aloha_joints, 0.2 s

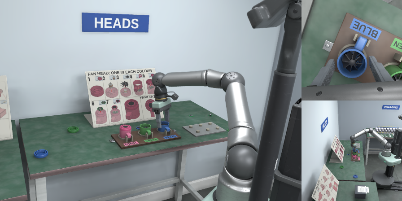R joints 63 57 72 85 -53 89 -171, 532 -230 55, -19 -1 -98, -6 100 0, 68. Torso joints 381. Base. Camera -229 933 644, 56 -76 -32, -79 -61 6
[1.100, 1.000, 1.258, 1.477, -0.927, 1.553, -2.989, 0.62, 0.381, 0.000, 0.000, 0.000]

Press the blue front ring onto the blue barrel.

[1.097, 0.983, 1.275, 1.460, -0.912, 1.580, -2.983, 0.62, 0.381, 0.000, 0.000, 0.000]
